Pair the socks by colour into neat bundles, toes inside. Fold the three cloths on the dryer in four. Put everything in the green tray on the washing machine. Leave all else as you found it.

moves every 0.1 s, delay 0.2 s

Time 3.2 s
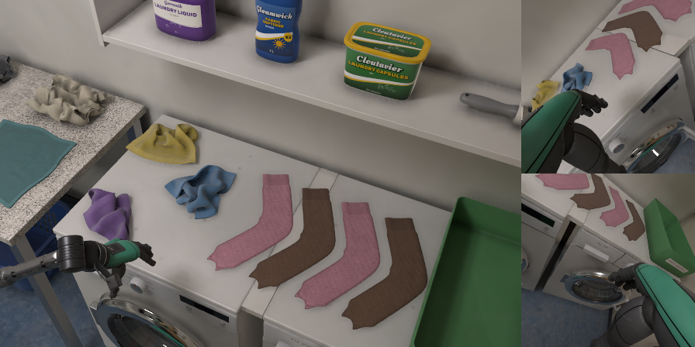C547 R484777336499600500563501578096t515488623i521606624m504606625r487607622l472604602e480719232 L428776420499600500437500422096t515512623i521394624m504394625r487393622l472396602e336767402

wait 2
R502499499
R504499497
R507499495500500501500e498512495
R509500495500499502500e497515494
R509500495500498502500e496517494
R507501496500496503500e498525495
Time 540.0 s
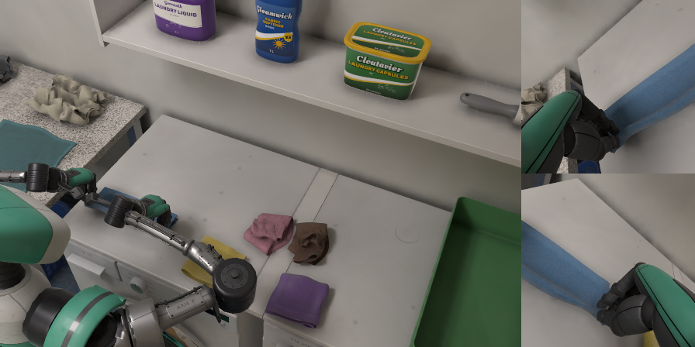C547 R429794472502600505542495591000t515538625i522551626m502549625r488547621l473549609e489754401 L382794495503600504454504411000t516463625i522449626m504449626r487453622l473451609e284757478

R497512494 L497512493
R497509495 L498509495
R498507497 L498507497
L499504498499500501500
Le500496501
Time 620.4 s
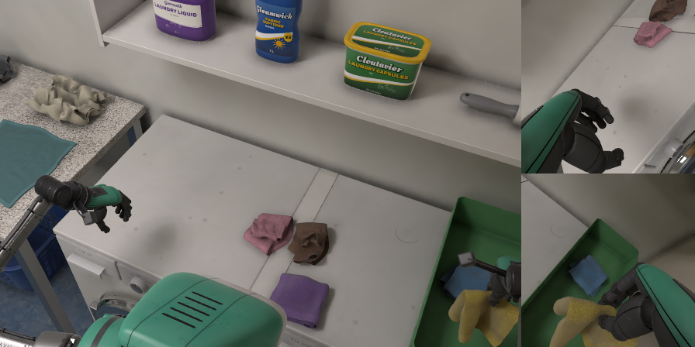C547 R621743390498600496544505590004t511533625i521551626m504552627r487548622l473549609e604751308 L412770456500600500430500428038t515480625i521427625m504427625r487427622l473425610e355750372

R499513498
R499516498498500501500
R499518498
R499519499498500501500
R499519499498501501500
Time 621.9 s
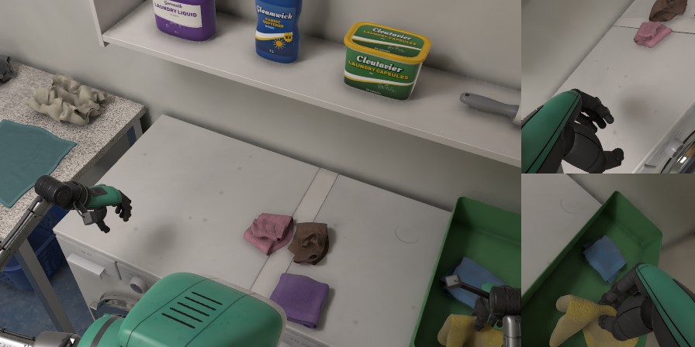C547 R620768388494599487544515589004t510532625i521551626m503552627r487548622l473549609e600755299 L412769456500600500430500428038t515480625i521427625m504427625r487427622l473425610e355749372

R504515507496500502500t506523493i498489496m501490496
R506514512496500502500
R507513515497500501500
R507512515t506524493
R507511515499500500500
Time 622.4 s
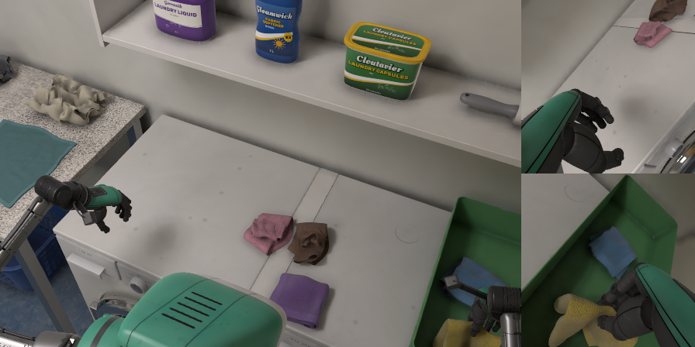C547 R622778391490597479543523587003t511532625i523550626m503550627r487547622l473549609e602753303 L412769456500600500430500428038t515480625i521427625m504427625r487427622l473425610e355749372

R507510514t506525492i497489495
R507510514
R507512513
R507513513t506524492i499487495
R506514512
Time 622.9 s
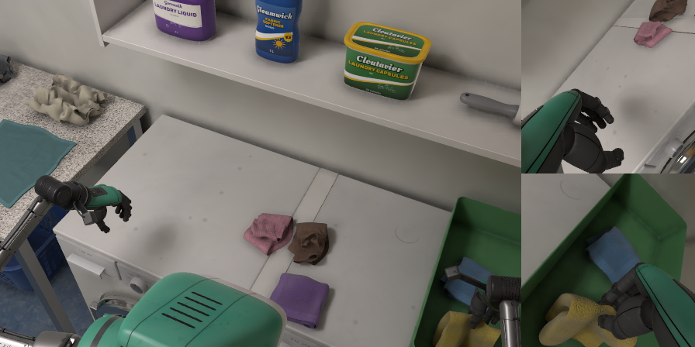C547 R625783398489597478543525587003t511532625i521551626m503551627r487547622l473549609e604752308 L412770456500600500430500428038t515480625i521427625m504427625r487427622l473425610e355749372

R505514511
R505515511
R506515511
R506515511
R505513509
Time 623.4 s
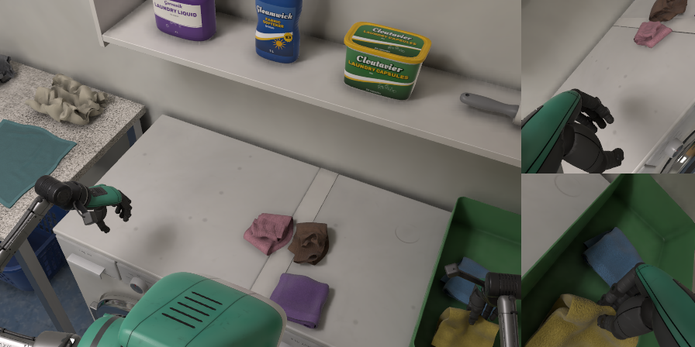C547 R628790404489597478543525587003t511532625i523550626m503551627r487547622l473549609e605752312 L412770456500600500430500428038t515480625i521427625m504427625r487427622l473425610e355749372

R504512507
R502509506
R502507504
hold
hold
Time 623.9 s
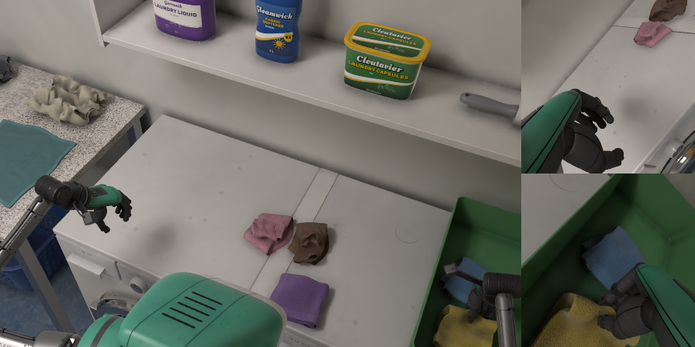C547 R630797409489597478543525587003t511532625i523550626m503551627r487547622l473549609e606752316 L412770456500600500430500428038t515480625i521427625m504427625r487427622l473425610e355749372

hold
R501499502501500500500i497489495
R502499504503500499500t505515495i498497498m501499497r499507501l498506502
R503499507504500498500t504499498i499513501m501514499r499516501l498516502
R505498509505500498500t504488499i500523500m500525501r499524500l499523501
R506496512506500497500t504484500i499520500m501518499r500517499l501520499
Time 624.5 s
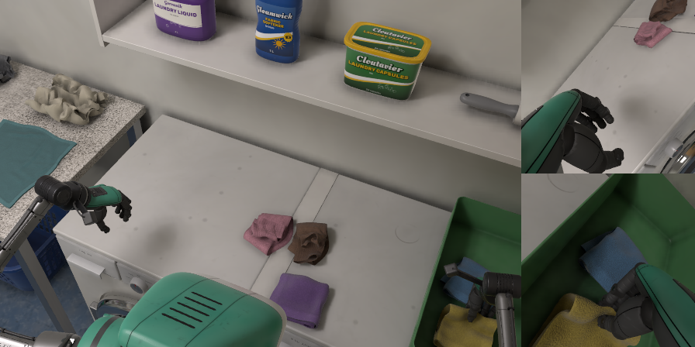C547 R631797410490597480543523587004t511532625i521551626m503551627r487549622l472550609e606752317 L412770456500600500430500428038t515480625i521427625m504427625r487427622l473425610e355749372

R507495513507500496500t501487500i500515498m501512498r502508499
R505493510507500496500t500495500i500505499m501503498r501506499l501506499
R502491505507500497500
R500486501506500497500
R500483499505500498500
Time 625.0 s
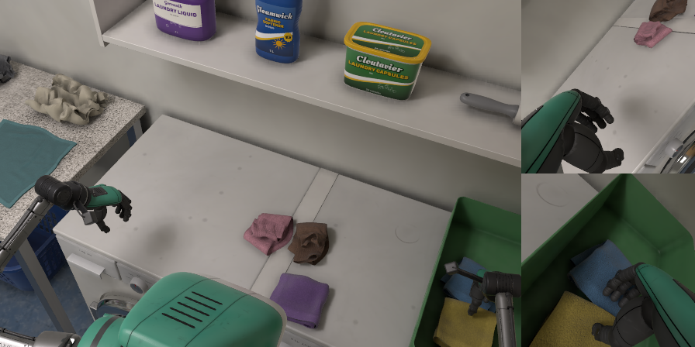C547 R634796416495599490544511589042t515518624i521576625m504575625r488572622l472576610e606752317 L412770456500600500430500428038t515480625i521427625m504427625r487427622l473425610e355749372

R499482498504500498500
R498484497503500499500
R497485495502500499500
R497486493502499499500
R495487491502499499500
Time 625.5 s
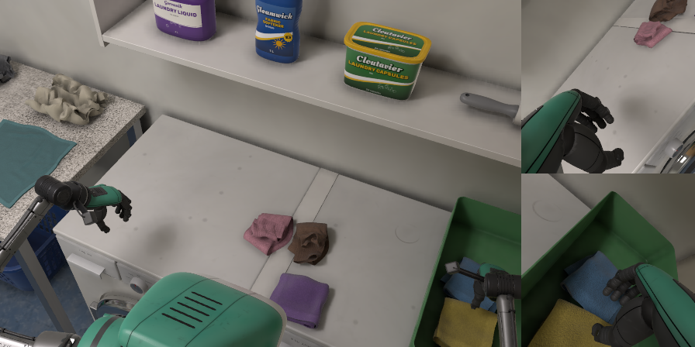C547 R634787416499600498544502590042t515518624i521575625m504575625r487575621l472577609e605752313 L412770456500600500430500428038t515480625i521427625m504427625r487427622l473425610e355749372

R494488488502499499500
R492488487502498499500
R492488487e497504487
R492489487501498500500e497505489
R492490487501498500500
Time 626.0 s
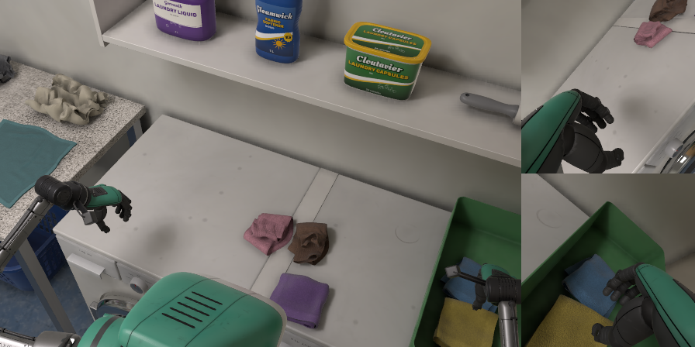C547 R631782411501600502542498591042t515518624i521575625m504575625r487575621l472577609e604752307 L412770456500600500430500428038t515480625i521427625m504427625r487427622l473425610e355749372

R492489488501498500500
R492489489501498500500
R493489489501498500500
R492490489501497499500
R492489489501497499500
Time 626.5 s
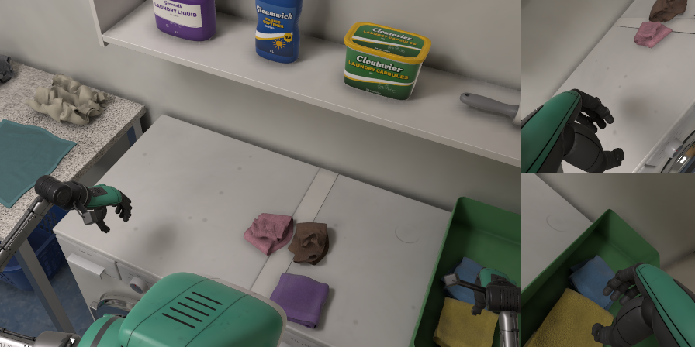C547 R627776405501600504539496592042t515518624i521575625m504575625r487575621l472577609e602754302 L412769456500600500430500428038t515480625i521427625m504427625r487427622l473425610e355749372

R491489490501497500500
R491490490501497500500
R490490490501497500500
R490490490500497500500
R490490490500497500500
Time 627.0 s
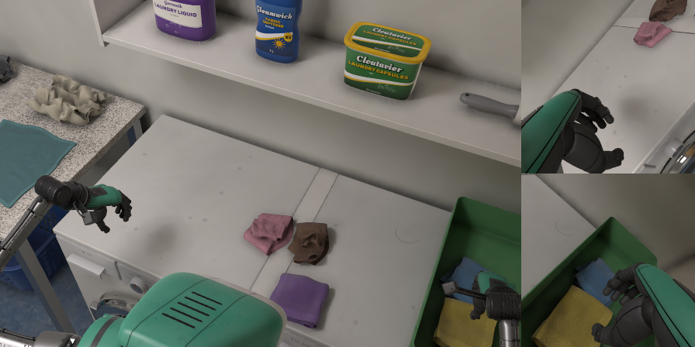C547 R623771400502600506534493594042t515518624i521575625m504575625r487575621l472577609e599755296 L412770456500600500430500428038t515480625i521427625m504427625r487427622l473425610e355749372

R491492491500496500500
R492493492501497500500
R494495494500498500500
R495496496500498500500
hold
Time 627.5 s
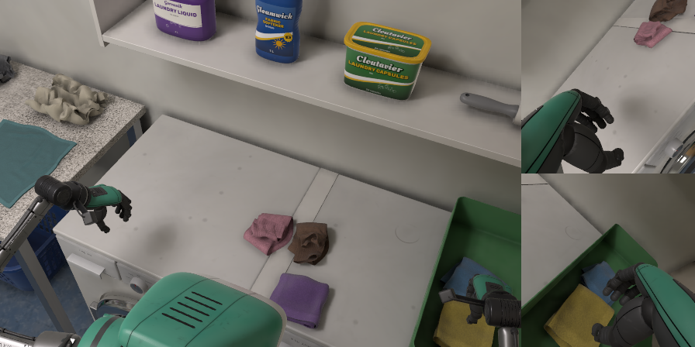C547 R618767395502600507529493595042t515518624i521575625m504575625r487575621l472577609e598756293 L412770456500600500430500428038t515480625i521427625m504427625r487427622l473425610e355749372

R499499499
hold
hold
R494499502500498500500m500501500r500501500l500501500
R487498504500495500500
R478497507500492500500e503503505
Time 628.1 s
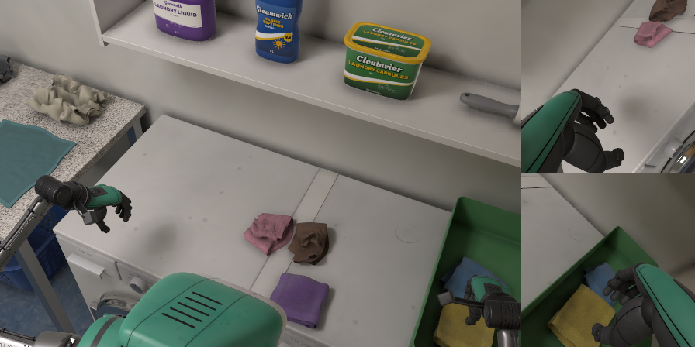C547 R617766395502600507527493596042t515518624i521575625m504575625r487576621l472577609e597756293 L412769456500600500430500428038t515480625i521427625m504427625r487427622l473425610e355749372

R471496508500489501500
R465496510501486501500
R462497511501484500500
R461498511501483500500
R461499511501483500500
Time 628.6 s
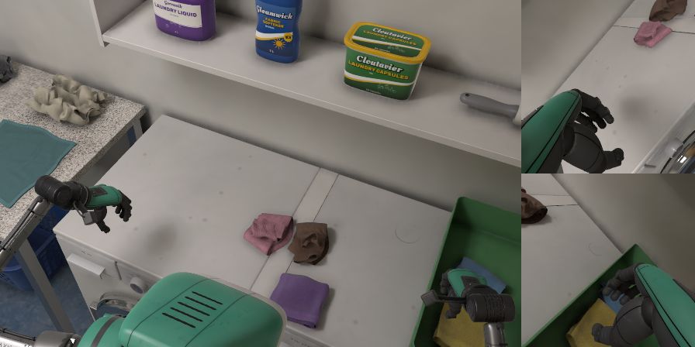C547 R604764398500600508510492599042t515518624i521575625m504576625r487576621l472578609e599756295 L412770456500600500430500428038t515480625i521427625m504427625r487427622l473425610e355750372

R463500511501484501500
R464500511501484501500
R466502510501483501500
R467504509501483500500
R468506509502484500500
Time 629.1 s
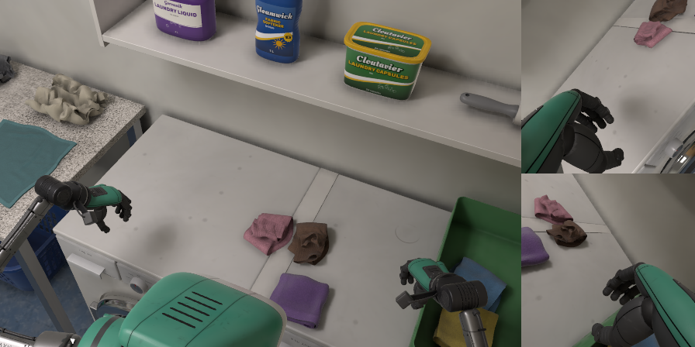C547 R584764404498600509481491598042t515518624i521575625m504576625r487576621l472578609e601754300 L412770456500600500430500428038t515480625i521427625m504427625r487427622l473425610e355749372

R468507509502484501500
R469507509502484501500
R470508509502483501500
R471510509502483501500
R472510509502484502500
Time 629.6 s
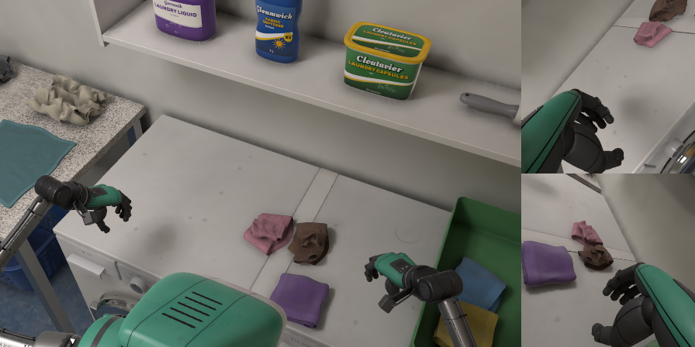C547 R568767408495599511454488588042t515518624i521575625m504576625r487576621l472578609e603753306 L412770456500600500430500428038t515480625i521427625m504427625r487427622l473425610e355749372

R473511508502484502500
R474512508502484502500
R476514508502484502500
R477516508502484503500
R479519508502484503500
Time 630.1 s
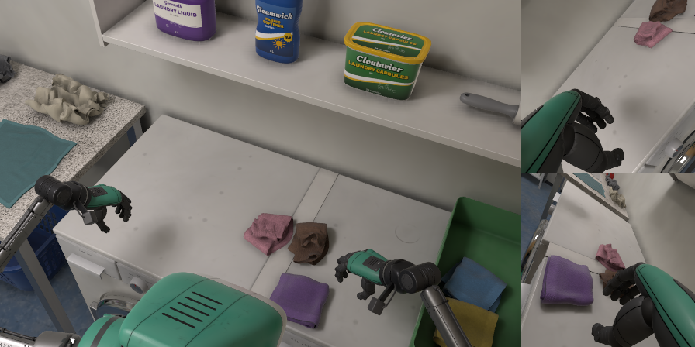C547 R554773412488599511431484571042t515518624i521575625m504576625r487576621l472578609e605751315 L412770456500600500430500428038t515480625i521427625m504427625r487427622l473425610e355749372

R480521508503484503500
R482521507502485503500
R485520506502487503500e502498517
R489515504501490502500
R493510503501494501500
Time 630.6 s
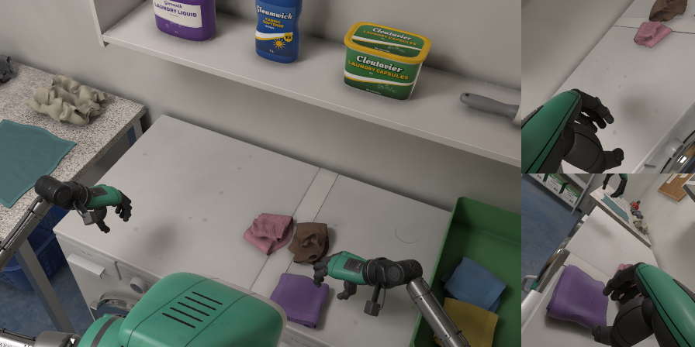C547 R544783416480598510416478549042t515518624i521575625m504576625r487576621l472578609e607751324 L412770456500600500430500428038t515480625i521427625m504427625r487427622l473425610e355750372

R495506500501497501500
R498502500
R500500500500500500500
hold
hold
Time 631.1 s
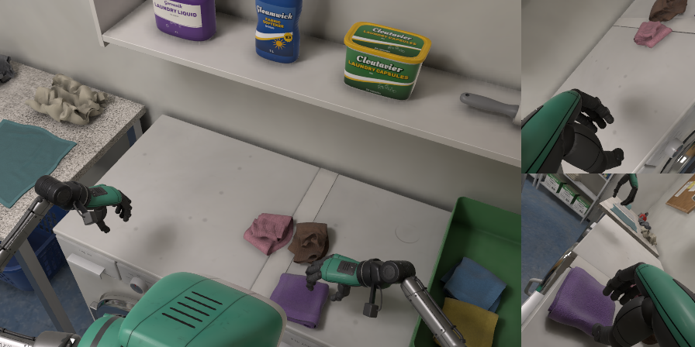C547 R541787417478597510412475542042t515518624i521575625m504576625r487576621l472578609e607751328 L412770456500600500430500428038t515480625i521427625m504427625r487427622l473425610e355749372

R500500500
R500502500501499501500
R499505499501498501500
R499506499501498501500
R499506500
R499506500501499501500
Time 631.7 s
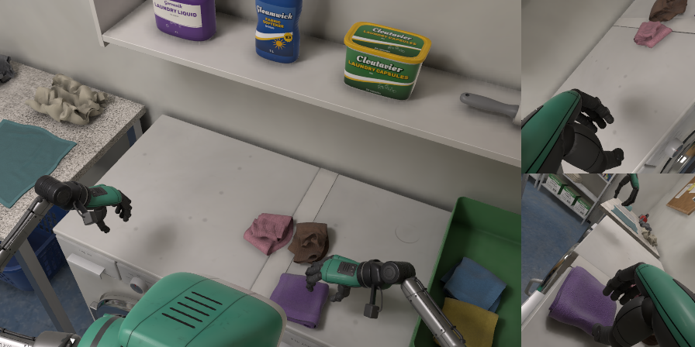C547 R540788417477597510412475540042t515518624i521575625m504576625r487576621l472578609e607751328 L412770456500600500430500428038t515480625i521427625m504427625r487427622l473425610e355749372

R499506500501499501500
R500506500500499501500
R500506500500499501500
R500506500
R499505500501499501500
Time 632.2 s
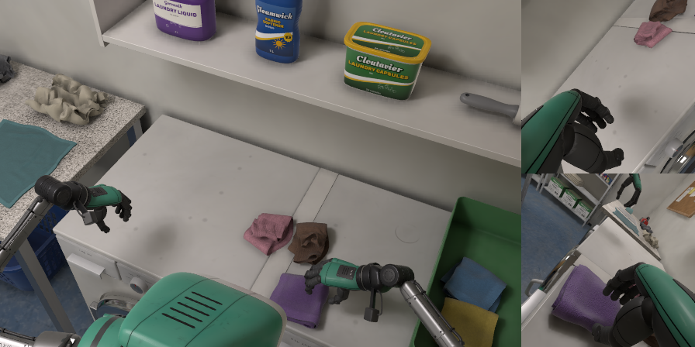C547 R540791417475596511412473538042t515518624i521575625m504576625r487576621l472578609e607752328 L412769456500600500430500428038t515480625i521427625m504427625r487427622l473425610e355749372

R499505500
R500506499500499501500
R500507499
R500506500
R500506500
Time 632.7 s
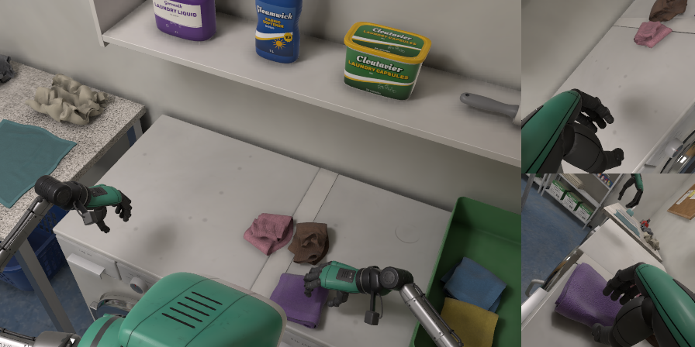C547 R540795417473596511412471537042t515518624i521575625m504576625r487576621l472578609e607753328 L412770456500600500430500428038t515480625i521427625m504427625r487427622l473425610e355749372

R500506500
R500506500
R500506500
R500506500
R500506500
